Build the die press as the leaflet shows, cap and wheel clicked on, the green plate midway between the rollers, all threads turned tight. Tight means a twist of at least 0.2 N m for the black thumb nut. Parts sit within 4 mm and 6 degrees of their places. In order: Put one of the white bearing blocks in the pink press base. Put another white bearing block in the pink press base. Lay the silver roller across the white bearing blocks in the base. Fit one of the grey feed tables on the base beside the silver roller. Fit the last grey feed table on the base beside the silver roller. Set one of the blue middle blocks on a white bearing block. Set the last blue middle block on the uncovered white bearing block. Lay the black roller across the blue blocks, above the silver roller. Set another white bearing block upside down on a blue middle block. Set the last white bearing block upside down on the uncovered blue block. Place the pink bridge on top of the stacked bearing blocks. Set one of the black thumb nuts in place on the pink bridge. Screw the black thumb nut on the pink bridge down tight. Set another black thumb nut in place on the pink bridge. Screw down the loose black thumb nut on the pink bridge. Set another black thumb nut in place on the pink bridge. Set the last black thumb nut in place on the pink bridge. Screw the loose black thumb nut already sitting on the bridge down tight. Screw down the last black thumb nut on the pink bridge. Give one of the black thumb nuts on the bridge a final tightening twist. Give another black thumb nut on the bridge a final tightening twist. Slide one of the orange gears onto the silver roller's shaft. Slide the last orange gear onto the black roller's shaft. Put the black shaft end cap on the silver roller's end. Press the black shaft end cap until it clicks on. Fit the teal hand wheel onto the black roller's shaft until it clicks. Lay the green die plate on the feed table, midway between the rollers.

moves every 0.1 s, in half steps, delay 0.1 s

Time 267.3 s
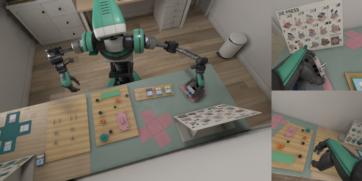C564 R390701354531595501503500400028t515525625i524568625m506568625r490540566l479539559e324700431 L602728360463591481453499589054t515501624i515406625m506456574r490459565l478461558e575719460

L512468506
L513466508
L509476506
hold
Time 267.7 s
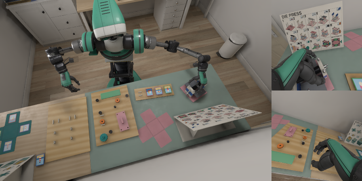C564 R390701354531595501503500400028t515525625i524568625m506568625r490540566l479539559e324700431 L605722361463591481453499589054t515501624i515406625m506456574r490460566l479461559e576717459

hold
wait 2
Li500499500m500500501
Lt500503501i502496501m500499512
Lt500507500i505492500m499491532
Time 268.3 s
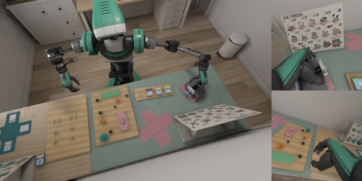C564 R390701354531595501503500400028t515525625i524568625m506568625r490540566l479539559e324700431 L605721361463591481453499588054t515501624i515406625m506456574r490460566l479461559e576716459

Lt500510499i507491499m499462547
Lt500508499i507493499m500441538
Lt500505499m501453519
Lm501471502
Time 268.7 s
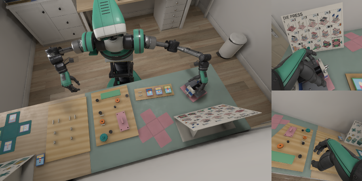C564 R390701354531595501503500400028t515525625i524568625m506568625r490540566l479539559e324700431 L605721361463591481453499589085t515511623i522396625m505424623r490460566l479461559e576716459

Lm501489499
hold
hold
L500500500m500499500e498508494
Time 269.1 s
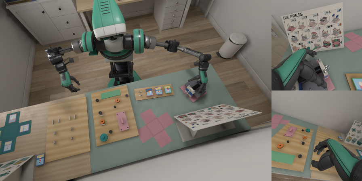C564 R390701354531595501503500400028t515525625i524568625m506568625r490540566l479539559e324700431 L605721361463591481453499588096t515512623i524394624m506395625r490460566l479461559e576716459

Le495518486
L499500498e494520482
Le493522480
L493502498500502500500t500496501i500506501m500504500e493520480
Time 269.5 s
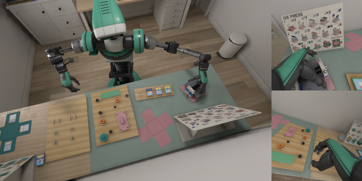C564 R390701354531595501503500400028t515525625i524568625m506568625r490540566l479539559e324699431 L605721361463591481453500588096t515512623i524394624m506394625r490460566l479461559e575719456

L481502491500506500500t500491501i500512501m500509500e494514489
L465500483498512497500t500489501i500514501m500512500
L441504474498522494500t500487500i500511500m500512500
L419502465497528492500t500488500i500511500m500512500
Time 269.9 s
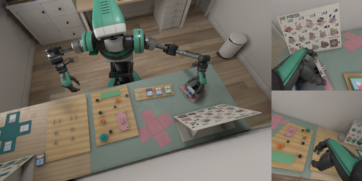C564 R390701354531595501503500400028t515525625i524568625m506568625r490540566l479539559e324699431 L603721360463591482456500590089t515506624i524404626m506400625r490460566l479461559e574722454

L409504461496532491500t500487500i500511500m500512500
L403506457494534492500t500486500i500511500m500512500
L402506455494536492500t500488500i500511500m500512500
L401504457494536492500t500490500i500512500m500512500e506476481
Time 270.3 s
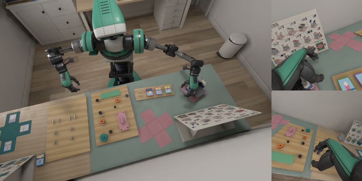C564 R390701354531595501503500400028t515525625i524568625m506568625r490540566l479539559e324699431 L585723353465593487476504597059t515491624i524418626m506415625r490460566l479461559e574722451

L401504457494536492500t500491500i500506500m500511500
L401504457494534492500t500492500i500506500m500505500
L399506455495534494500t500497500m500504500
L399506455496536491500i500502500m500501500
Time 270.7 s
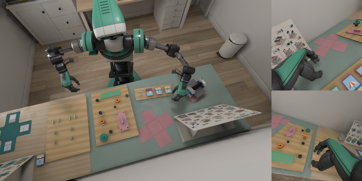C564 R390701354531595501503500400028t515525625i524568625m506568625r490540566l479539559e324699431 L562725343470595494506508599031t515477624i524430626m506430625r490460566l479461559e575717446

L398506453496536491500t500494499i499504499m500505499r500500499l500500499
L397504455494536492500t499500500i500501500m500501500r500499500l500501500
L398504456494534492500t500499500i500499500
L400506459496534491500i500498500r500500501l500500501
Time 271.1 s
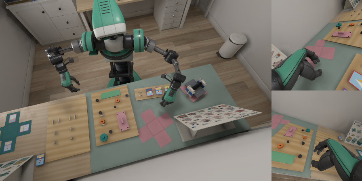C564 R390701353531595501503500400028t515525625i524568625m506568625r490540566l479539559e324699431 L540726334475597499533509594024t515473624i523434625m506434625r490460565l479461559e569721430

L400506459496534491500i500499500
L399506458494536492500
L397508459494536492500
L399508461496534491500
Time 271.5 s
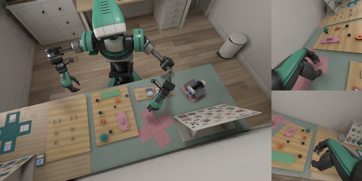C564 R390701354531595501503500400028t515525625i524568625m506568625r490540566l479539559e324699431 L519728325482598502557509582027t515474624i523432625m506433625r490460566l479461560e558723414

L401506461496534491500
L400506459496534491500
L399506461494534492500
L400506462494534492500
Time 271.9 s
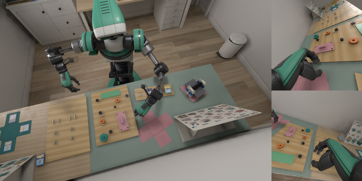C564 R390701354531595501503500400028t515525625i524568625m506568625r490540566l479539559e324699431 L498730316489599503576506564027t515474624i523432625m506433625r490460566l479461560e544721399

L403506463496534491500
L408506463496532491500
L420506469495528494500
L437506475496522495500e433456477
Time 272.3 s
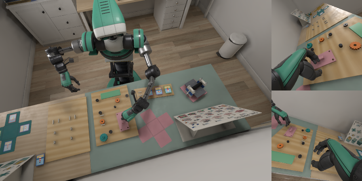C564 R390701353531595501503500400028t515525625i524568625m506568625r490540566l479539559e324699431 L477731307497600502590502543027t515474624i523432625m506433625r490460566l479461560e525713388

L458502484498514497500e455464486
L478500491498508497500
hold
L500500500498500501500
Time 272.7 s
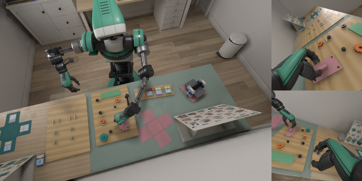C564 R390701353531595501503500400028t515525625i524568625m506568625r490540566l479539559e324700431 L467732303500600500595500531027t515474624i523432625m506433625r490460566l479461560e513705384

hold
hold
hold
L500514500
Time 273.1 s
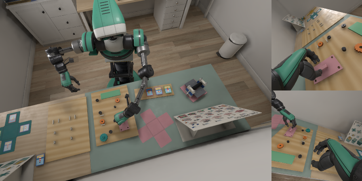C564 R390701354531595501503500400028t515525625i524568625m506568625r490540566l479539559e324700431 L467732303500600500595500531027t515474624i523432625m506433625r490460566l479461560e513706384

L502528499
L503540498498498501500
L503544498
L502536499
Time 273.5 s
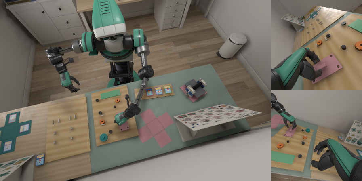C564 R390701354531595501503500400028t515525625i524568625m506568625r490540566l479539559e324700431 L467737302499600499595501532027t515474624i523432625m506433625r490460566l479461560e514709385

L502522499t500497500i500503500m500503500
L500510500t500495500i500505500m500505500
L500504500i500505500m500505500
Lt500496500i500505500m500505500
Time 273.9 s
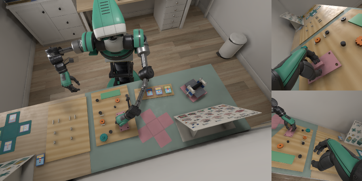C564 R390701354531595501503500400028t515525625i524568625m506568625r490540566l479539559e324700431 L468743302499600499595501532022t515472624i524435626m506435625r490460566l479461560e514712385

Lt500496500i500505500m500505500
Lt500496500i500506500m500505500
Lt500496500i500506500m500500499
Lt500497499i500503499m500502499
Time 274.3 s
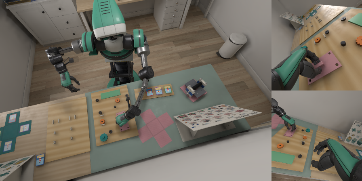C564 R390701354531595501503500400028t515525625i524568625m506568625r490540566l479539559e324700431 L468743302499600499595501532012t515467624i524440626m506440626r490460566l479461560e514712385

Lt501487495i499506497m500507497r500500498l500500498
Lt502478491i498510495m499511495r500500497l501500497
Lt502475490i497512495m499512495
Lr500500497l501499497
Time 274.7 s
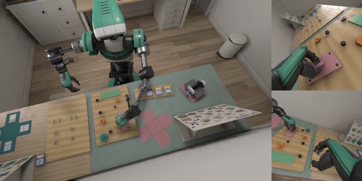C564 R390701353531595501503500400028t515525625i524568625m506568625r490540566l479539559e324700431 L468744302499600499595501532009t516466624i524442625m506442625r490460565l479461558e514712385

Lr500500497
Ll500500498
Lr500500497l500500498
L498496501
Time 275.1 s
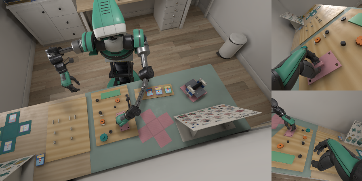C564 R390701353531595501503500400028t515525625i524568625m506568625r490540566l479539559e324700431 L468744302499600499595501532008t515465624i523442625m506442625r490460561l479460555e514712385

L498490501r500499497l500499498
L500474500
L501456502r500499498l500499498
L510440507500496500500
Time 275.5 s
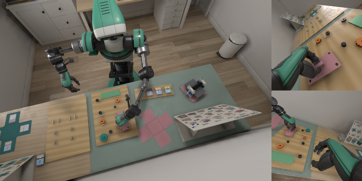C564 R390701353531595501503500400028t515525625i524568625m506568625r490540566l479539559e324700431 L468740302499600499595501532008t515465624i523442625m506442625r490459558l479459553e514711385

L527434513500490500500
L549434519500484500500m500512494r499499499l500499499
L569442529500476500500
L583448535500470500500
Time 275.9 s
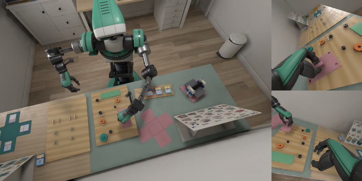C564 R390701353531595501503500400028t515525625i524568625m506568625r490540566l479539559e324700431 L475727305500600499592501540008t515465624i523442625m507442625r490459557l478458551e521709386

L589448539500470500500r500499499e585508534
L590448541500470500500e579498536
L590450541501468502500
L591458539503468500500
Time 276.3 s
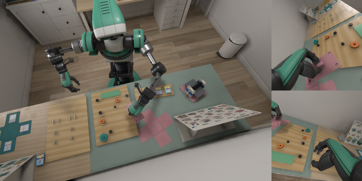C564 R390701353531595501503500400028t515525625i524568625m506568625r490540566l479539559e324699431 L492718313500600498582501558008t515465624i523442625m507442625r490458556l478458551e539711393

L594468540502468499500
L597480540500466500500
L599490543500466500500
R501498502 L601496545502466499500
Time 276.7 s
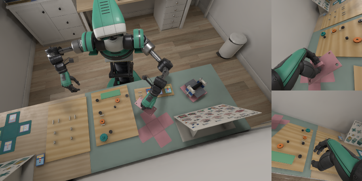C564 R390701353531595501503500400028t515525625i524568625m506568625r490540566l479539559e324699431 L514711323500600498562502578008t515465624i523442625m507442625r490458556l478458551e553712403

L601496545502464499500
L599496543502464499500e555492571
L599498543500466500500
L601498545501466502500
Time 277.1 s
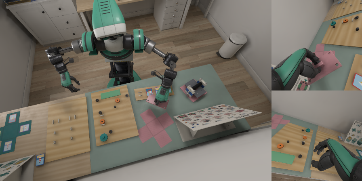C564 R390701353531595501503500400028t515525625i524568625m506568625r490540566l479539559e325699431 L536711332501600498539501592008t515465624i523442625m507442625r490458556l478458551e565712417

L601496545502464499500
L601496545502464499500
L601498545500466500500
L601498545500466500500
